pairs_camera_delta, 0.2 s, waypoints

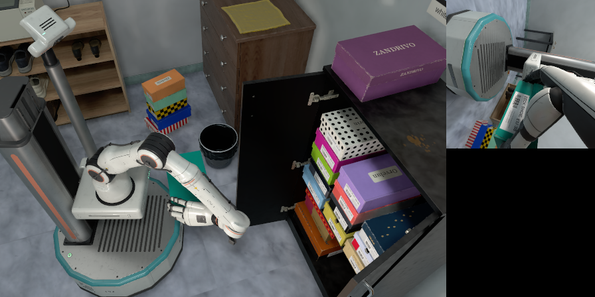R -132 243 1532, -21 -33 92, -97 19 -16, 136, tips 22 -25 169, 30 160 170, 6 159 172, -17 165 163, -40 150 144. Base. Camera 1870, 0 -64 -77

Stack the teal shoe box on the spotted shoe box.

position x=+0 y=-8 z=-9 rotation rx=+0.3 ry=-0.1 rz=+0.1 thumb thumb_x=-6 thumb_y=+31 thumb_z=+6 index index_x=-1 index_y=-22 index_z=+7 middle middle_x=-1 middle_y=-10 middle_z=+1 ring ring_x=+2 ring_y=-9 ring_z=+4 little little_x=+0 little_y=+2 little_z=-1
